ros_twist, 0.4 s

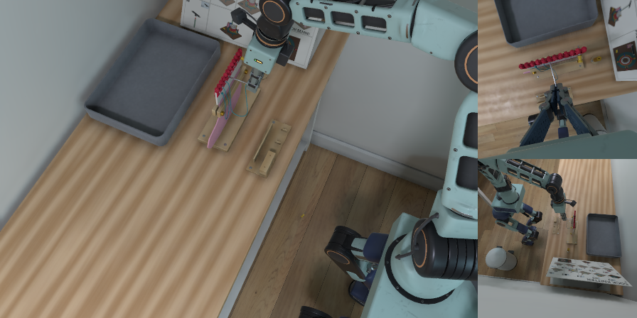R 520 -217 979, 20 1 -98, 2 -100 0, 1. Base. Camera 262 346 1825, 22 -39 -89, -90 -44 -3

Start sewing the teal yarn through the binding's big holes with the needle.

twist: {linear: {x: 0.025, y: 0.001, z: 0.000}, angular: {x: 0.00, y: 0.00, z: 0.00}}
gripper: {position: 0.000}
cmd_vel: {linear: {x: 0.000, y: 0.000}, angular: {z: 0.000}}
